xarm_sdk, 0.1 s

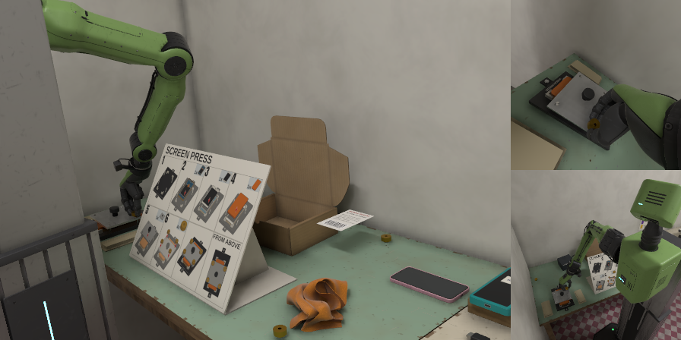R 217 -464 50, -7 2 -100, 98 -17 -8, 17, tips 16 30 124, 24 62 125, 6 63 124, -10 42 56. Base. Camera -1057 348 528, 67 -70 -26, -74 -67 -10
arm.set_servo_cartesian([216.5, -463.7, 49.5, -175.6, -0.4, 80.4])
arm.set_gripper_position(155)
arm.move_thumb(15.9, 30.2, 124.1)
arm.move_index(23.7, 62.4, 124.9)
arm.move_middle(5.9, 62.9, 124.2)
arm.move_ring(-9.9, 42.2, 56.4)
base.move(0.0, 0.0, 0.0)

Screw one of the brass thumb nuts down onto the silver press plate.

arm.set_servo_cartesian([216.6, -464.5, 50.3, -179.4, -0.3, 95.4])
arm.set_gripper_position(24)
arm.move_thumb(15.9, 40.2, 121.1)
arm.move_index(22.7, 59.4, 123.9)
arm.move_middle(6.0, 61.5, 123.9)
arm.move_ring(-9.9, 42.9, 55.5)
base.move(0.0, -0.1, 0.0)
